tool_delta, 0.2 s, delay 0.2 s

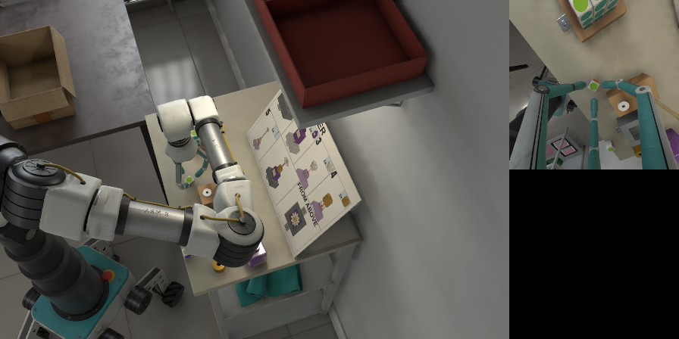R -201 1343 725, 0 100 0, 74 0 -68, 36, tips 0 -25 200, 21 12 200, -21 12 199. Camera 1389, -1 87 49, 100 1 0

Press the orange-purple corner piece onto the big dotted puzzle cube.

R501500506500500500501t500500500i500500500m500500500
